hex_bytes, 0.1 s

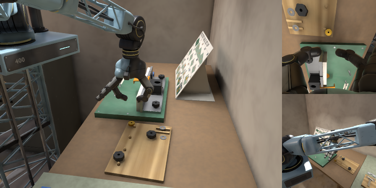R -39 405 781, -1 100 1, -98 -1 18, 35, tips 0 -32 159, 30 125 157, 0 27 160, -30 125 156. Base. Camera 518, 0 44 90, 100 1 0

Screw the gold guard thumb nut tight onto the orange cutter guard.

8668008DF80E804813C71800800800800800800800800800800800800800800800
